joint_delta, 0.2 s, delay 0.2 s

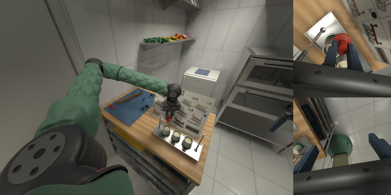R joints 93 53 -81 118 -84 99 -114, 670 -214 1198, 0 0 -100, 0 -100 0, 110. L joints 100 62 -109 129 -93 79 112, 595 272 1037, 0 0 -100, 72 -69 0, 21. Torso joints 761. Base. Head 42 34. Camera 129 60 1538, 61 55 -57, 67 -74 -1

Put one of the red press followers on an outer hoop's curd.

R500500500501499500500500 L490390519523504493631496 T501 B500500500
